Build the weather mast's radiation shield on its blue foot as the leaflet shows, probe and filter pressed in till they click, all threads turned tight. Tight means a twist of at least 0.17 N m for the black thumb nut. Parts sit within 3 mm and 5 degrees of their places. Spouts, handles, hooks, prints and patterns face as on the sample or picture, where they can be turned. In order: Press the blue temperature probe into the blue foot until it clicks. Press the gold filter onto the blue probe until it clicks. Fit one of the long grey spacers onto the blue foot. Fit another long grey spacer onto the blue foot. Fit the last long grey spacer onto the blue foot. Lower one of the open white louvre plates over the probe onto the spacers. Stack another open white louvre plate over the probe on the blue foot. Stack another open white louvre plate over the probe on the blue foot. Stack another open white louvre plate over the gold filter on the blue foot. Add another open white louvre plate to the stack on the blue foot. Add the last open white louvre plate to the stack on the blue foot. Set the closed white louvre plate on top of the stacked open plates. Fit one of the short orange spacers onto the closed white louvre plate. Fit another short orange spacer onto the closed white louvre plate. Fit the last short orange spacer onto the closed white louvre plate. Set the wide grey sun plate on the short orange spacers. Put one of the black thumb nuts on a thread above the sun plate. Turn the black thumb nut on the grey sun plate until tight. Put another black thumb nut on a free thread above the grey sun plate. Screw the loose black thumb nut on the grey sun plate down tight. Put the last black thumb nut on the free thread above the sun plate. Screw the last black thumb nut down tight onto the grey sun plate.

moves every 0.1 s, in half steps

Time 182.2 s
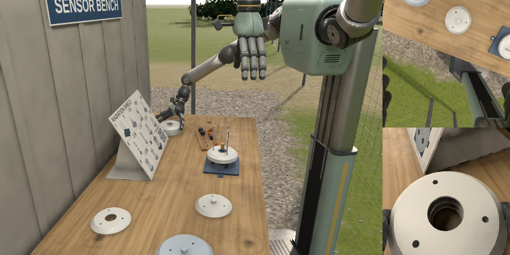C522 R470658640468560427408500540120t500430645i523600632m500567648r477599632e550564666 L536542459499600500485500599126t500576645i523426647m500426647r477426647e607467434

R504480499t500527504i500494505m500460503r500494505
R508470493i500494505r500494505
R517456480i500493505r500493505
R528442462r500493504e558488566
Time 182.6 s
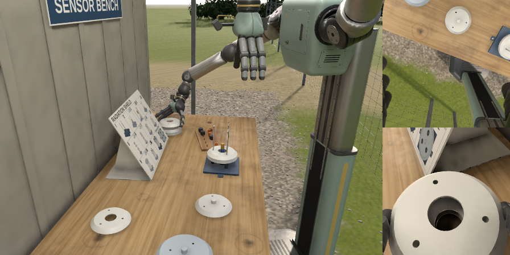C522 R471652637468561427408500540119t500431646i523593637m500567648r477593637e556562673 L536542459499600500485500599126t500576645i523426647m500426647r477426647e607467434

R538434446r500494504e568484565
R546432428i500496503r500493504e563484554
R552438414i500495503r500493504e553486542
R554442410
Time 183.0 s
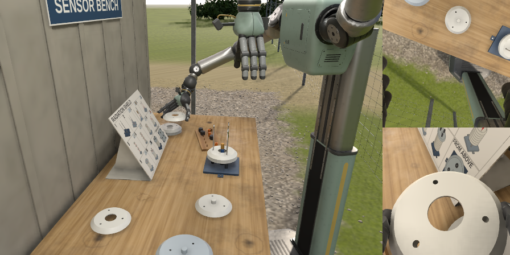C522 R480639624468561427408500540119t500431645i523588641m500567648r477584642e571558686 L536542459499600500485500599126t500576645i523426647m500426647r477426647e607466434

R555448409500496500500i500499500r500496502
R557450407498492501500t500525504i500499500r500497501
R557454410498486501500i500498501
R558458409499484498500i500496502r500498501
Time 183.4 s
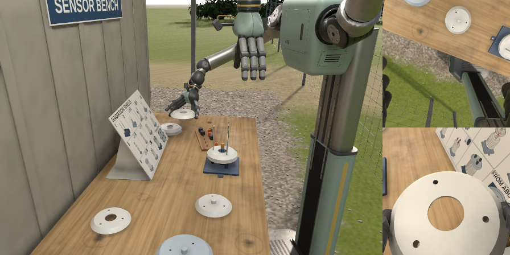C522 R492628604472561426406499535119t500431645i523584642m500567648r477580644e576556690 L536542459499600500485500599126t500576645i523426647m500426647r477426647e606466434

R555460409499482498500
R558464406500480500500
R558466406500478500500i500497501r500498500
R557468407500476500500
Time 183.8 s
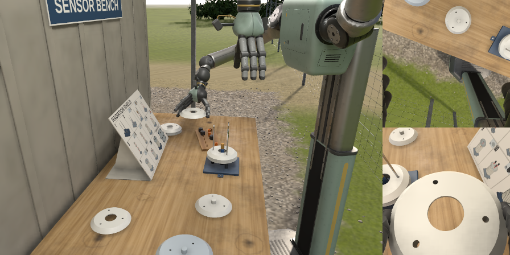C522 R504621584483561423402500522119t500431645i523581644m500567648r477578645e573559687 L536542459499600500485500599126t500576645i523426647m500426647r477426647e606466434

R558470406498476501500
R557474407500476500500i500498501e461524462
R558476406499476498500e456526453
R556478406499476498500e457528448
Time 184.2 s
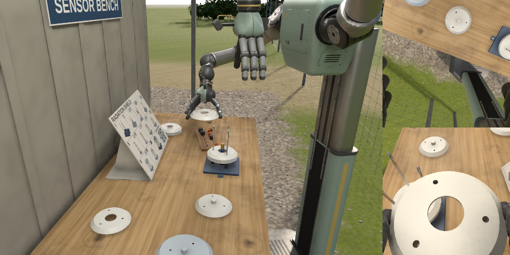C522 R516615563497561420400500504119t500431645i523578645m500567648r477577645e566565679 L536542459499600500485500599126t500576645i523426647m500426647r477426647e607467434

R552484417500480500500
R544486429500484500500
R531494451500488500500
R519502473500490500500
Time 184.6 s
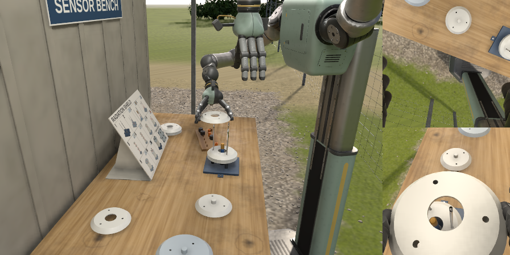C522 R526612548507561421400500491119t500431645i523578645m500567648r477577645e559570669 L536542458499600500485500599126t500576645i523426647m500426647r477426647e607467434

R511506491500494500500
R504502499
hold
hold
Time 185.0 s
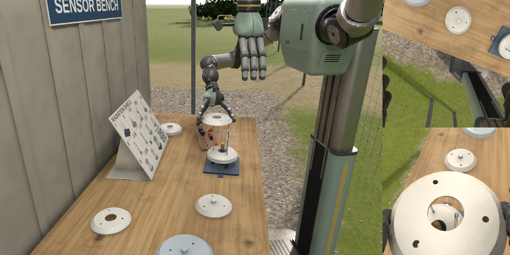C522 R527613546509561421401500488119t500431645i523578645m500567648r477577645e558570667 L536542459499600500485500599126t500576645i523426647m500426647r477426647e607467434

hold
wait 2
R501498504
hold
hold
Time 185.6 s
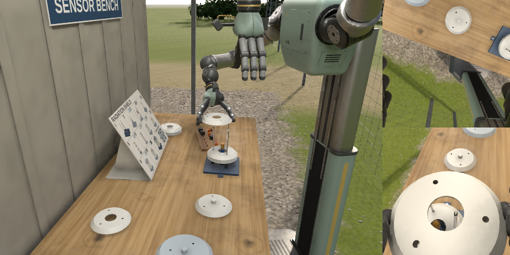C522 R527613546509561421401500488119t500431645i523578645m500567648r477577645e558570668 L536542459499600500485500599126t500576645i523426647m500426647r477426647e607467434

hold
R510500496
R520500490
R531502486
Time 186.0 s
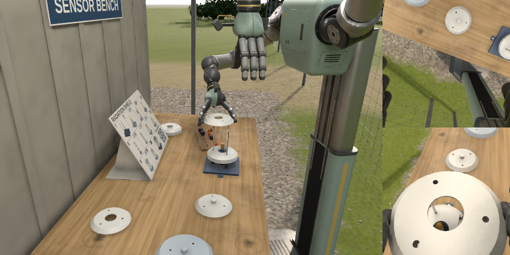C522 R529614545509561421401500488119t500431645i523578645m500567648r477577645e559571667 L536542459499600500485500599126t500576645i523426647m500426647r477426647e607467434

R535506485
R526510488
R516508494
R507508499
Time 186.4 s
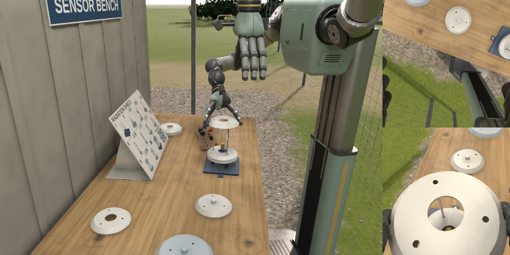C522 R534616543509561421401500488119t500431645i523578645m500567648r477577645e560573667 L536542458499600500485499599126t500576645i523426647m500426647r477426647e607467434

R504508502
R503508500
R503508500
R501508502
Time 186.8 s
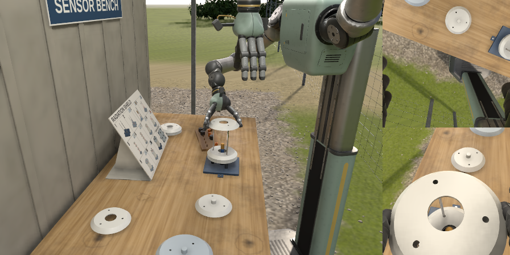C522 R534618542509561421401500488119t500431645i523578645m500567648r477577645e561574666 L536542459499600500485500599126t500576645i523426647m500426647r477426647e607467434

R501508502
R501506502
hold
hold
hold
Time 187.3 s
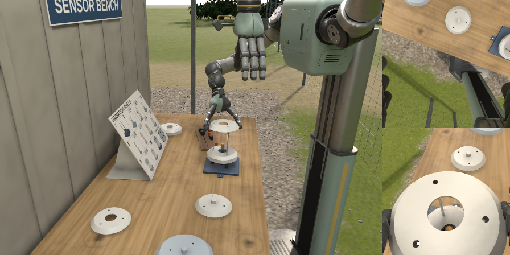C522 R534619542509561421401500488119t500431645i523578645m500567648r477577645e561574666 L536542459499600500485500599126t500576645i523426647m500426647r477426647e607467434

R501510502
R501526502
R503550503
R503568503
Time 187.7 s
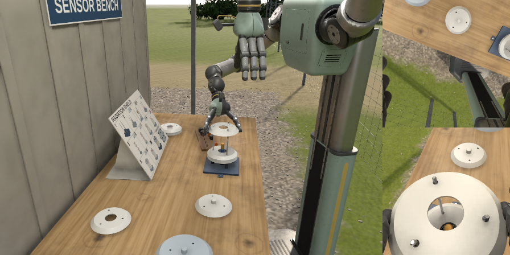C522 R534625542509561421401500488119t500431645i523578645m500567648r477577645e563576665 L536542458499600500485500599126t500576645i523426647m500426647r477426647e607467434

R503576503
R503576503
R501564502
R500552503
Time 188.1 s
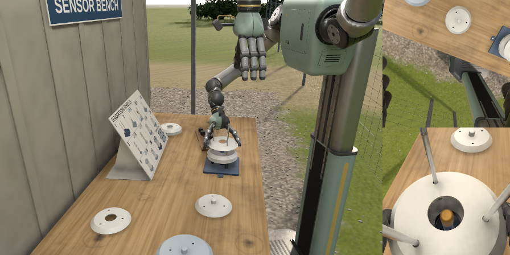C522 R534641542509560421401500488119t500431645i523578645m500567648r477577645e566581662 L536542458499600500485500599126t500576645i523426647m500426647r477426647e607467434

R500534503
R503520503
R503508503
hold
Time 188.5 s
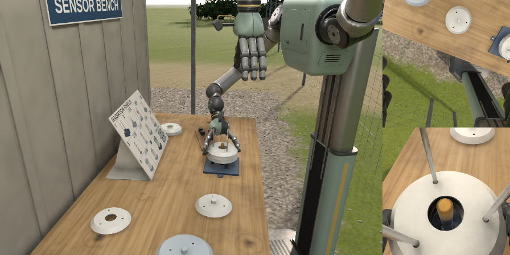C522 R534646542509560421401500488119t500431645i523578645m500567648r477577645e567583660 L536542458499600500485499599126t500576645i523426647m500426647r477426647e607467434

hold
R501502502t500513503m500480504
R501504502t500499500m500500501
Rm500501500
R502502506
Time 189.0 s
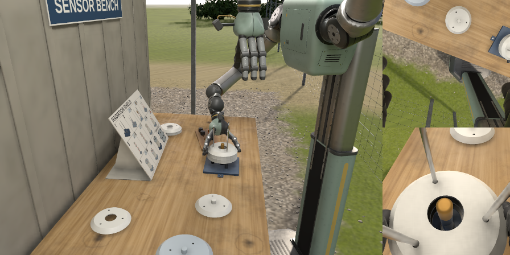C522 R534647542509560421401500488123t500428645i523578645m500570647r477577645e567583660 L536542459499600500485500599126t500576645i523426647m500426647r477426647e607467434

R500500516t500500501m500500501e496490511
R498494534t500499501i500502499m500500501r500502499
R493486559t500497501i500503499m500501501r500503499
R489484579501504502500t500497500
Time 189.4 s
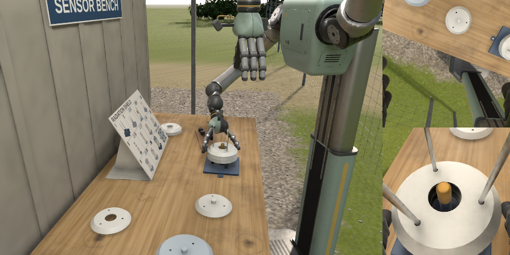C522 R533646549509561421401500489126t500426645i523579645m500571648r477578644e568579666 L536542458499600500485499599126t500576645i523426647m500426647r477426647e607467434

R476488588501512502500i500509495m500501500r500509496
R459492587503520500500i500513492m500501499r500513493
R444498584506524500500i500517489m500502499r500514492
R436502585506524500500i500513491r500513491
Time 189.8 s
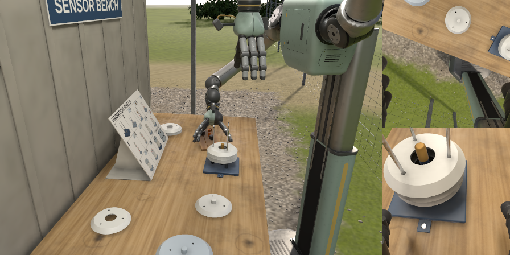C522 R524645568499563422400499501126t500425645i523591638m500572647r477590638e573572677 L536542459499600500485500599126t500576645i523426647m500426647r477426647e607467434

R434502585506526500500i500510492r500511492
R436502585506526500500i500506495r500508494e507472529
R436500588504526499500r500505496
R436500588504524499500
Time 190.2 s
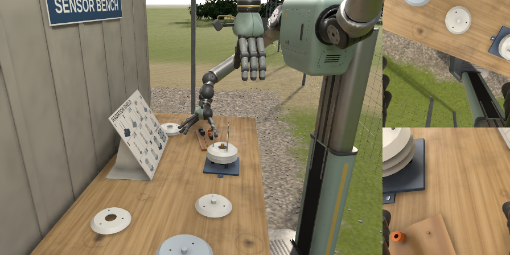C522 R509645587484566427402500521126t500424645i523601630m500574647r477602630e575566683 L536542459499600500485500599126t500576645i523426647m500426647r477426647e607467434

R436502588506522500500i500501499
R436502588504520499500
R439504585504518499500
R436504588504516499500
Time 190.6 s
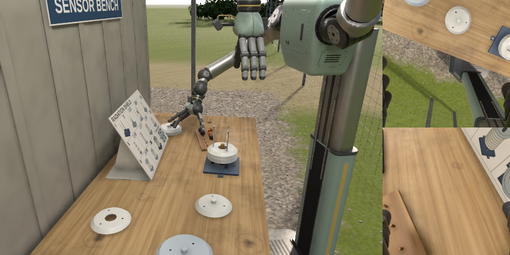C522 R495646606474569432406500535126t500425645i523602629m500574647r477602630e575563686 L536542459499600500485500599126t500576645i523426647m500426647r477426647e607467434

R438504587
R438504587500504500500
R439506585
R439508585
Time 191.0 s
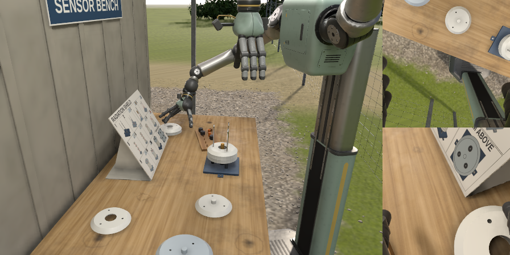C522 R481648625472569434408500539126t500425645i523602629m500574647r477602630e568562683 L536542459499600500485500599126t500576645i523426647m500426647r477426647e607467434

R447506573
R459508557
R475508538
R486506523
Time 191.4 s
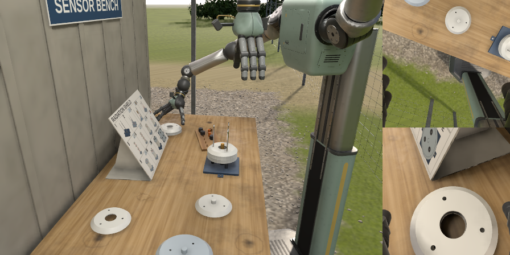C522 R471650638472569433408500539126t500425645i523602629m500574647r477602630e557560675 L536542459499600500485500599126t500576645i523426647m500426647r477426647e607467434

R495502510
hold
hold
hold
R503498500
